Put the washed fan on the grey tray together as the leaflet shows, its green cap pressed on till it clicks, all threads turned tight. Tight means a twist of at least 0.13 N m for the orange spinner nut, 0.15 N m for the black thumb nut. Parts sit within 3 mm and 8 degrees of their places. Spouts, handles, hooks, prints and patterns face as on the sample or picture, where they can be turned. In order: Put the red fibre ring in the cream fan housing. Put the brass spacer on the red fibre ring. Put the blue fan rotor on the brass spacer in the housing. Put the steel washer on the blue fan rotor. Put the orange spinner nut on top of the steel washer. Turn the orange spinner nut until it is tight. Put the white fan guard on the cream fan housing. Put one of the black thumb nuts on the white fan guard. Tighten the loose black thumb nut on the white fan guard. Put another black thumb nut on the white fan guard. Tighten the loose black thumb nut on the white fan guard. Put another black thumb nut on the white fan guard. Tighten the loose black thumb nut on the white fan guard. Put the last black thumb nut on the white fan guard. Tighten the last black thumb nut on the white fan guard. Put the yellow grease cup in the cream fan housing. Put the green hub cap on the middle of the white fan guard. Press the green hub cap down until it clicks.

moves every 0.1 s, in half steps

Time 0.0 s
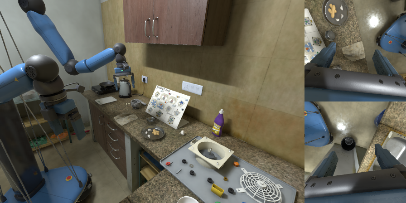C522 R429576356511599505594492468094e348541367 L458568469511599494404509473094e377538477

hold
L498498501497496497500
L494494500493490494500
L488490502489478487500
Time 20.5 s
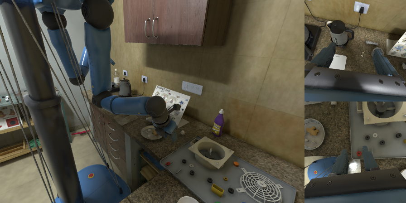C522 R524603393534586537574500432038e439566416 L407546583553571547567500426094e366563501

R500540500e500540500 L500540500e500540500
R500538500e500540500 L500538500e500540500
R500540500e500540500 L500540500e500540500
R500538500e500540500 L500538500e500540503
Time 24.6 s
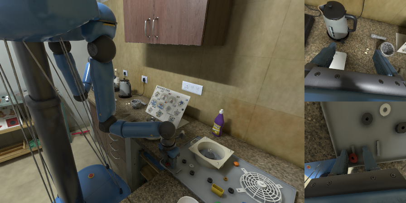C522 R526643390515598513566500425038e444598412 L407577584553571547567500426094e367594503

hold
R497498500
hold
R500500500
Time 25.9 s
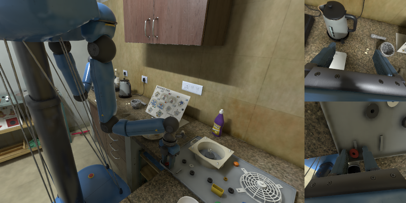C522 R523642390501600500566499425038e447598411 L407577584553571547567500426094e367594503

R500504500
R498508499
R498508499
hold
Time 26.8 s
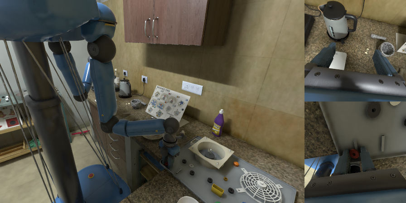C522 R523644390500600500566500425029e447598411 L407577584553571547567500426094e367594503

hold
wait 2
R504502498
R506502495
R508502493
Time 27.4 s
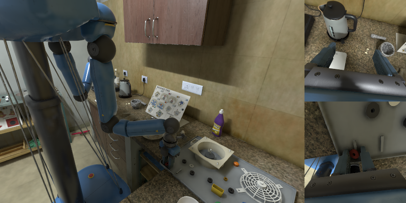C522 R523644389500600500566500425029e447598411 L407577584553570547567500426094e367594503

R506502492
hold
hold
R501500498
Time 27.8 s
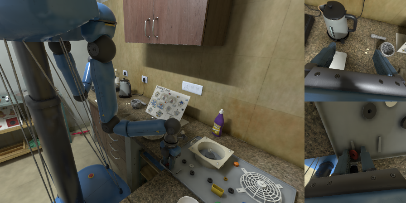C522 R524644389500600500566500425029e448598411 L407577584553571547567500426094e367594503

R501498498
R501496498
R500494500
hold
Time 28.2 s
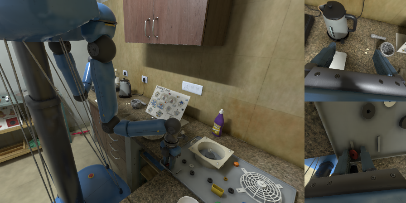C522 R524643388500600500566500425029e448598411 L407577583553571547567500426094e367594503

hold
hold
hold
R500498500
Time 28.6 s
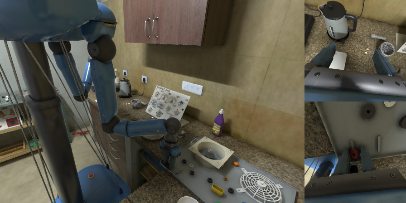C522 R524643388500600500566500425029e448598411 L407577584553571547567500426094e367594503

R500496500
R500494500
R500494500
hold
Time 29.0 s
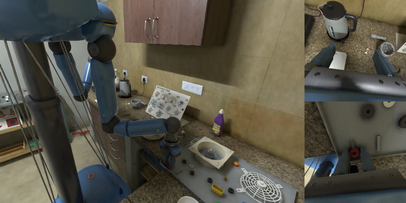C522 R524642389500600500566500425029e448598411 L407577584553571547567500426094e367594503

hold
hold
R497500500
R494500501
R497502500
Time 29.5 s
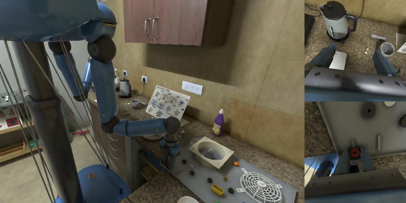C522 R523642389500600500566500425029e448598411 L407577584553571547567500426094e367594503

R500506500
hold
hold
R500500500500500500494
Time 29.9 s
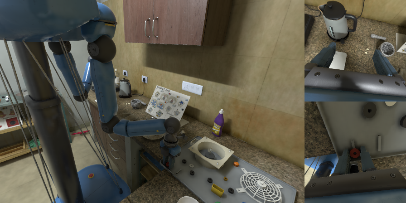C522 R523643389500600500566500425029e448598411 L407577584553571547567500426094e367594503

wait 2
R498500499500500500497
hold
R500500500
R500500500500500500496
R500500500500500500509
R500500500500500500490
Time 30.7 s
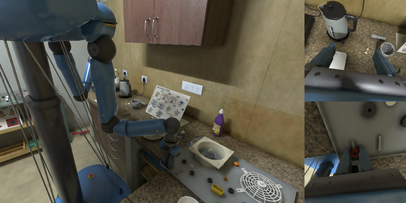C522 R523643389500600500566500425023e448598411 L407577584553571547567500426094e367594503

hold
R500500500500500500509
hold
R500500500500500500490
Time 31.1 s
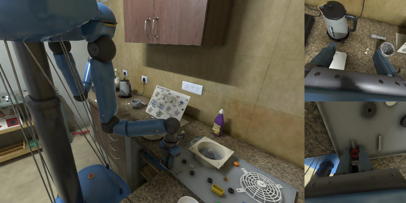C522 R523643389500600500566500425022e448598411 L407577584553571547567500426094e367594503

hold
hold
R500500500500500500509
R500500500500500500490
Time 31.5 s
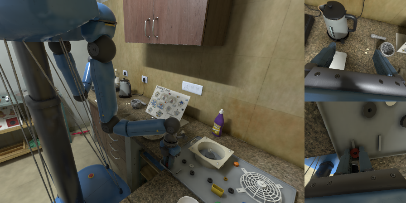C522 R523643389500600500566500425022e448598411 L407577584553571547567500426094e367594503

hold
hold
R500486500500500497500
R503472500498500496500
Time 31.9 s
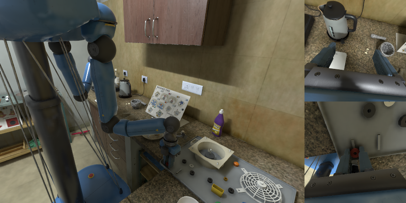C522 R523641389501600499566499425022e447598411 L407577584553571547567500426094e367594503

R509458502499502494500
R519450504498502493500
R541458509499504494500
R564470515501506496500
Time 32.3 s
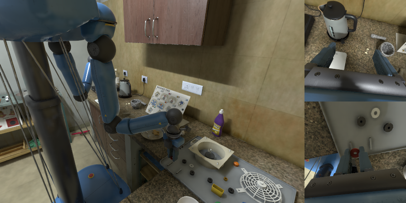C522 R530632390505600498564495423022e451598410 L407577584553570547567500426094e367594503

R581476519501508496500
R593476523501510496500
R595476524501510498500
R593476523501510498500
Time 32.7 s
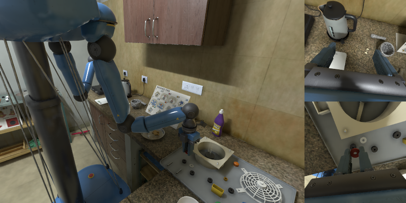C522 R550627395507600498558495419022e469595408 L407577584553571547567500426094e367594503

R593476523502510501500
R593478523502510504500
R593478523502510504500
R588482524501508506500
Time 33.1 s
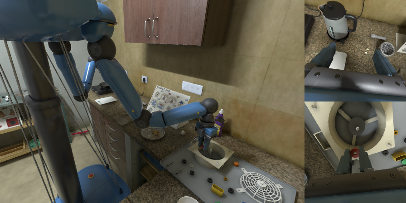C522 R571622400503600499552497415022e490587407 L407577584553571547567500426094e367594503

R573496520501508506500
R555510514502506504500
R532520507
R513524502500502500500
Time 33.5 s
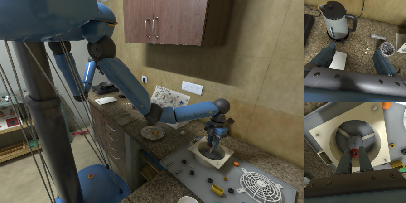C522 R581625403500600500549500413022e502579408 L407577584553571547567500426094e367594503

R502516501
hold
hold
hold
R500504497
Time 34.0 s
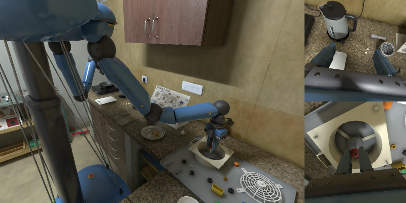C522 R581626403500600499548499412022e502579408 L407577584553571547567500426094e367594503

R498508496
R498510499
R500512500
R500520500
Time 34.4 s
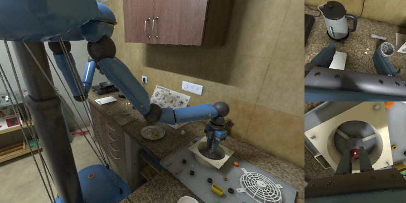C522 R581628403500600499548500413022e502579408 L407577584553571547567500426094e367594503

R500526500
R500532500
R500532500
R498528499
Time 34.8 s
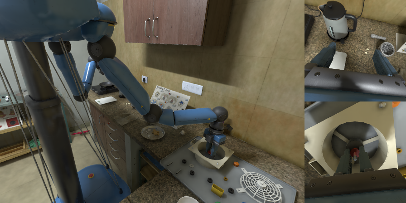C522 R581635403500600499548500413022e501579408 L407577584553571547567500426094e367594503

R498522499
R500512500
hold
hold
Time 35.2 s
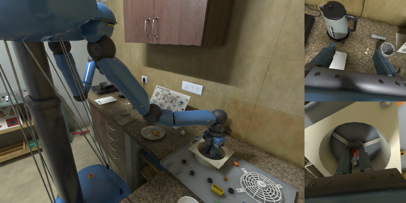C522 R581637403500600500548500413022e501579408 L407577584553570547567500426094e367594503

hold
R500502500500500500510
R500498500
R500486500
R500470500
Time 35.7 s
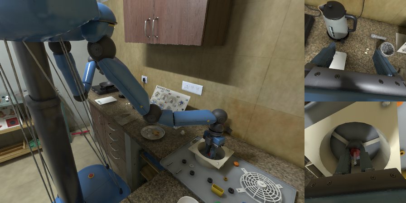C522 R581636403500600500548500412032e501580408 L407577584553571547567500426094e367594503

R498448499
R498432499
R502434491502498497500
R507448478508496493496
